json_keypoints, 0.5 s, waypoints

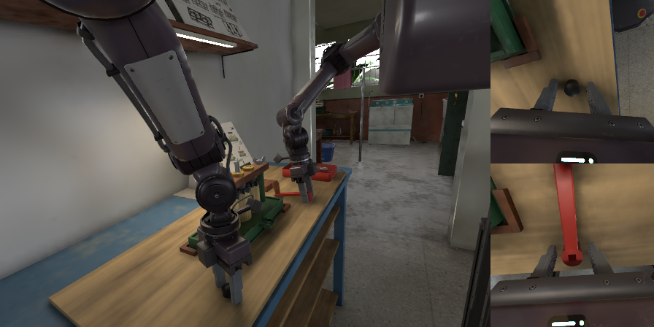R 348 -226 30, -18 0 -98, -2 -100 0, 50. L 368 240 25, 0 0 -100, -93 37 0, 46. Base. Camera 119 543 376, 51 -82 -26, -86 -50 -8
{"right": {"points": [369.4, -226.1, 148.0, 348.3, -190.6, 30.0, 346.8, -260.6, 30.0]}, "left": {"points": [368.5, 240.5, 145.0, 337.8, 252.5, 25.0, 399.0, 228.1, 25.0]}, "base": [0.0, 0.0, 0.000]}

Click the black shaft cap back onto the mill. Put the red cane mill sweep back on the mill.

{"right": {"points": [369.8, -226.5, 147.6, 348.0, -211.1, 29.6, 347.4, -241.0, 29.6]}, "left": {"points": [368.7, 240.6, 144.5, 358.3, 244.5, 24.5, 378.7, 236.3, 24.5]}, "base": [-0.2, 0.0, 0.000]}
